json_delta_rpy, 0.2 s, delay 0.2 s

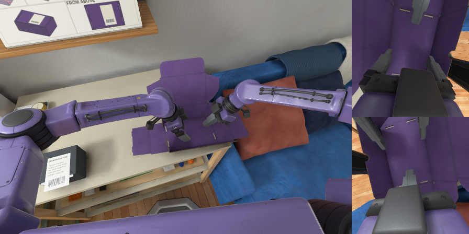R 451 -175 834, -2 52 -85, 100 2 -1, 0. L 441 -75 832, 3 -41 -91, -100 -7 0, 94. Base. Head -6 57. Camera 119 -8 1419, 54 -6 -84, -11 -99 0

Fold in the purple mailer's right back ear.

{"right": {"position": {"x": 22.6, "y": -30.8, "z": 1.6}, "rotation": {"roll": -1.0, "pitch": 1.9, "yaw": -4.9}}, "left": {"position": {"x": -0.4, "y": -0.4, "z": -9.3}}}
